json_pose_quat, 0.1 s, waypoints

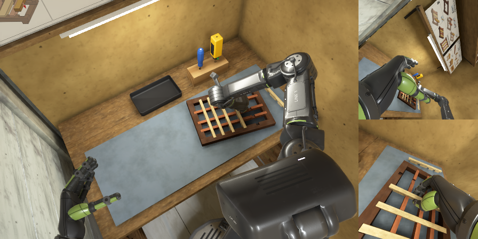R 349 -509 39, 12 -13 -98, -63 -78 3, 7, tips 15 35 124, 24 56 126, 6 57 125, -10 42 56, -22 42 51. L 387 107 479, -20 -98 8, -97 21 10, 96, tips 15 12 123, 21 -106 124, 4 -106 125, -13 -107 122, -28 -104 102. Base. Camera 95 140 1078, 35 -37 -86, -80 -60 -6
{"right": {"position": [0.349, -0.509, 0.039], "rotation": [0.042, 0.939, -0.332, 0.080], "gripper": 0.007, "thumb": [0.015, 0.035, 0.124], "index": [0.024, 0.056, 0.126], "middle": [0.006, 0.057, 0.125], "ring": [-0.010, 0.042, 0.056], "little": [-0.022, 0.042, 0.051]}, "left": {"position": [0.387, 0.107, 0.479], "rotation": [0.594, 0.452, -0.504, 0.435], "gripper": 0.096, "thumb": [0.015, 0.012, 0.123], "index": [0.021, -0.106, 0.124], "middle": [0.004, -0.106, 0.125], "ring": [-0.013, -0.107, 0.122], "little": [-0.028, -0.104, 0.102]}, "base": [0.000, 0.000, 0.000]}

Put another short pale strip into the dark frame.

{"right": {"position": [0.348, -0.510, 0.034], "rotation": [0.040, 0.940, -0.332, 0.072], "gripper": 0.000, "thumb": [0.017, 0.050, 0.119], "index": [0.022, 0.048, 0.123], "middle": [0.005, 0.049, 0.121], "ring": [-0.010, 0.043, 0.056], "little": [-0.021, 0.042, 0.051]}, "left": {"position": [0.387, 0.108, 0.479], "rotation": [0.594, 0.451, -0.504, 0.436]}, "base": [-0.001, 0.000, 0.000]}
